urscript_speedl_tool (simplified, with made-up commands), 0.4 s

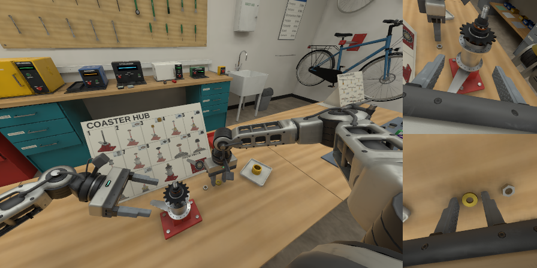R 70 461 344, 0 100 0, -93 0 -38, 38. L -141 351 212, 93 37 6, 6 0 -100, 80. Base. Camera 475, 0 56 83, 100 0 0

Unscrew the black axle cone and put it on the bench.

right: speedl(in_tool([0.005, 0.016, -0.153, 0.00, 0.00, 0.45]), a=5)
right: rq_move(181)
left: speedl(in_tool([0.000, 0.000, 0.000, 0.00, 0.00, 0.00]), a=5)
left: rq_move(70)
set_base([0.000, 0.000, 0.000])
